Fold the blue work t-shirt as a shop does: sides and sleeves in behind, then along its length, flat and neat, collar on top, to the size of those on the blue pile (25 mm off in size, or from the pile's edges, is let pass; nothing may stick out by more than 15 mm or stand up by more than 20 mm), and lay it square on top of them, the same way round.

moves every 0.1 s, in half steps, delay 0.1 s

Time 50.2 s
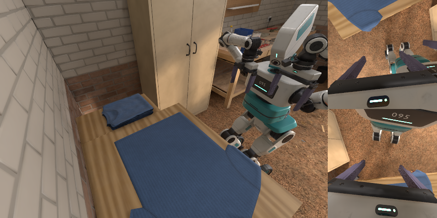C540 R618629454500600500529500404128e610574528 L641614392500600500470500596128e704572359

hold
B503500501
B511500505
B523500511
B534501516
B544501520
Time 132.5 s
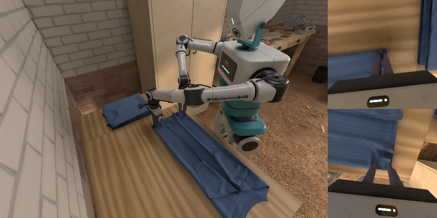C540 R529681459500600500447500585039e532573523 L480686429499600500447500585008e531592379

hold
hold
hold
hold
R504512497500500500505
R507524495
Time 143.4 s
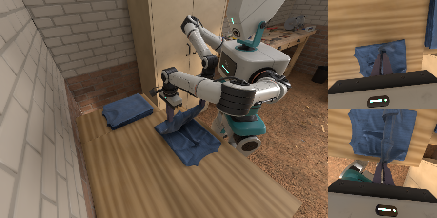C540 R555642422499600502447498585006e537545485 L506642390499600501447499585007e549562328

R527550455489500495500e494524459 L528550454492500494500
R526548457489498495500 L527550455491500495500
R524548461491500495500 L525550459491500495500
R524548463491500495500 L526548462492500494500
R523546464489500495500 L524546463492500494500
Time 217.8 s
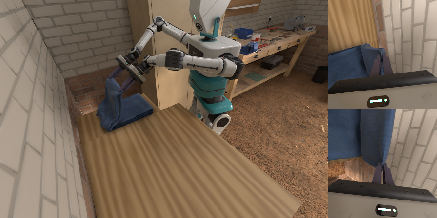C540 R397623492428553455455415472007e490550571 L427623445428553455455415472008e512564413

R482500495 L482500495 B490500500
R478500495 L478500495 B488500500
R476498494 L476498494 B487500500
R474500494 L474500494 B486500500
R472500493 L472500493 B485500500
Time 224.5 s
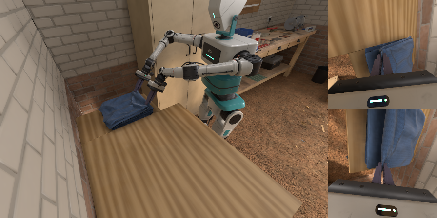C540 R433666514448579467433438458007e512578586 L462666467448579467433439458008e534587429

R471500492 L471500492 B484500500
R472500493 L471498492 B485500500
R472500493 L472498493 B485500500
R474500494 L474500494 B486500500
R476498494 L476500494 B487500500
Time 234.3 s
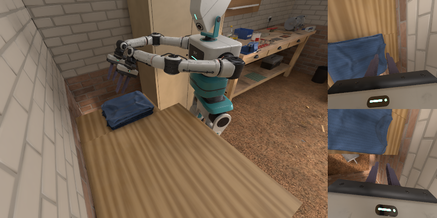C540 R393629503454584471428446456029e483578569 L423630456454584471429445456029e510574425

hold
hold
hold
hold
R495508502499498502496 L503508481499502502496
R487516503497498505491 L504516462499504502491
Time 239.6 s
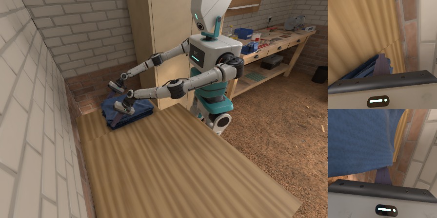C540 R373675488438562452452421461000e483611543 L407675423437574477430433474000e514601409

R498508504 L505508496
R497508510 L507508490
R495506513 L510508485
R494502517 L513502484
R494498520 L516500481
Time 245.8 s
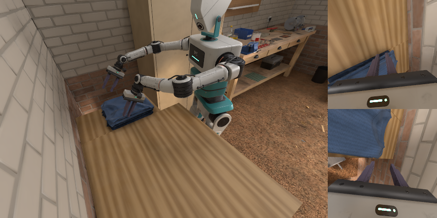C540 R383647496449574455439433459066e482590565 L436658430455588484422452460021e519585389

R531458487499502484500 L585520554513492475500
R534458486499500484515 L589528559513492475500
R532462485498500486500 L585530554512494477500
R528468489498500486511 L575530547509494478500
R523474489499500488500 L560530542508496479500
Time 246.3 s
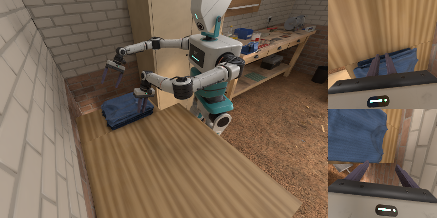C540 R392636493459580455429441460110e481584565 L459665444476597492417475450021e519589390

R521480490498500490508 L547528535506498483500
R518482491499498493500 L539528529504498484500
R515484492499498493505 L533526528503498486500
R514490494499500493500 L525526526503498490500
R511492497498500495503 L519524521502500492500
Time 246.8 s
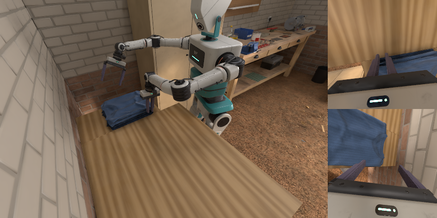C540 R397631491466582454425447460124e481581565 L470672453491599496416490447021e517594394

R508494497500498496500 L514520516502500492500
R505496498 L510518512501500494500
L504510506
L501504503
L500500500
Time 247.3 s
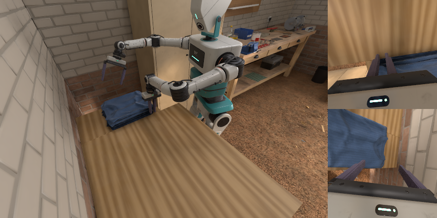C540 R399630490469583454424449460127e481580564 L473677456496600497415495447021e517596397

R500500500
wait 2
L498500504
L495500504
L494500508
L495500509
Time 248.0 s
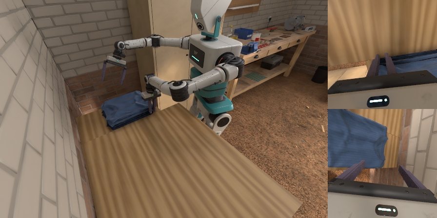C540 R399630490469583454424449460127e481580564 L472677457495600497415495447021e516596398

L495500511
L495502511
L493502510
L493500510
L494500512
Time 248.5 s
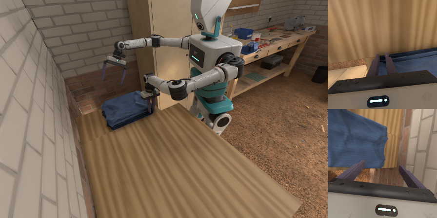C540 R399630490469583454424449460127e481580564 L470677460496600497415495447021e515596401

L495500511
L494500508
L495500506
hold
hold
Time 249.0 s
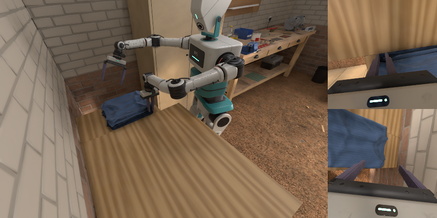C540 R399629490469583454424449460127e481580564 L469677462496600497415495447021e515596403

hold
L498502504
L497502505
L496500507
L496500507
L495502506
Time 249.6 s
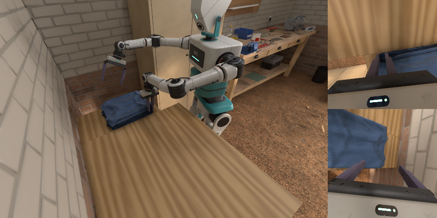C540 R399630490469583454424449460127e481580564 L469677463496600497415495447021e514596405

L495502504
hold
hold
hold
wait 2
L503502495
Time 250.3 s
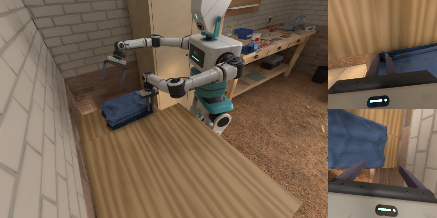C540 R399629490469583454424449460127e481580564 L468677464495600497415495447021e514597405

L507500490
L510500485
L509498482
L509496482
L508494484500500500503
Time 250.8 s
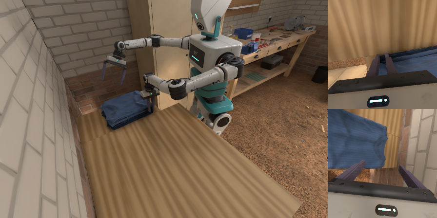C540 R399630490469583454424449460127e481580564 L470677461495600497415494447021e515596402

L507492486
L505488487500500500513
L501474485499500502500
L497458485499500506529
L492444485500500509500
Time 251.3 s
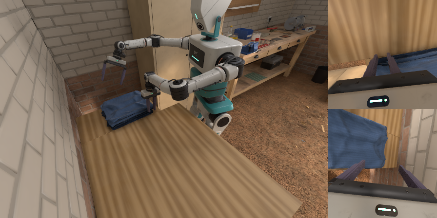C540 R399630490469583454424449460127e481580564 L471670456493600497415492447050e517593396

L486436484499500511521
L470428485498500517500
L451420486498500521522
L436418485499500524500
L424420486500500527515
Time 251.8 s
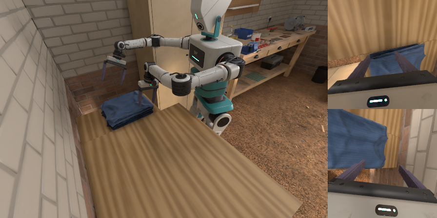C540 R399630490469583454424449460127e481580564 L463652452478597496418479447093e518584392

L425430489500500527500
L432442492500500522510
L440454494500502518500
L445460494499502515507
L450468497500500513500
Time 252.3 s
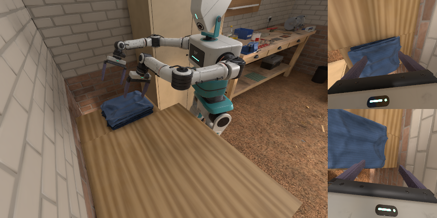C540 R399630490469583454424449460127e481580564 L443635449457590496424461448124e518576393

L453474499500500513504
L460480500499500511500
L467486499500500509500
L480492499
hold
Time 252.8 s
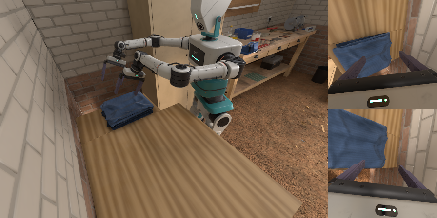C540 R399630490469583454424449460127e481580564 L433630449450586496427455448128e516575395

hold
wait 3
L502500501
hold
hold
hold
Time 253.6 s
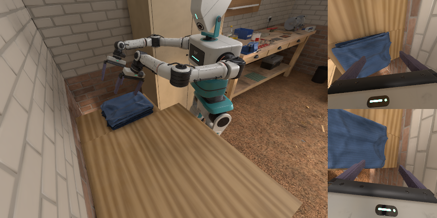C540 R399630490469583454424449460127e481580564 L433630449450586496427455448128e516575395

B496500500
B485500500
B470500500
B456500500
B447500500
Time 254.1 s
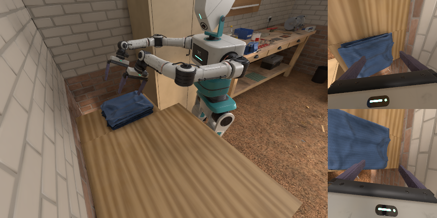C540 R410630493469583454424449460127e492580567 L444630452450586496427455448128e528575398

B444500499
B446500499
B453500500
B465500500
B480500500
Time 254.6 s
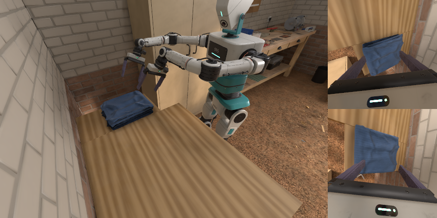C540 R437629501468583454424449460127e519580575 L471629460449586496427455448128e554575406

hold
hold
hold
hold
hold
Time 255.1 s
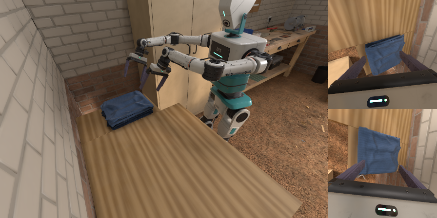C540 R437630501469583454424449460127e520580575 L472630460450586496427455448128e555575406

hold
hold
hold
hold
hold
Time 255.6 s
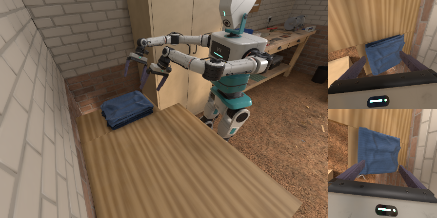C540 R438629501469583454424449460127e520580575 L472630460450586496427455448128e555575406

hold
hold
hold
hold
hold
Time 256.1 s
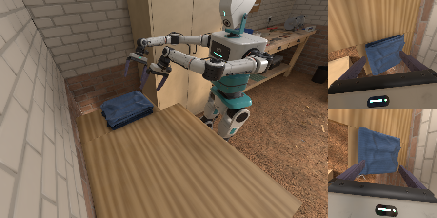C540 R438630501469583454424449460127e520580575 L472630460450586496427455448128e555575406

done
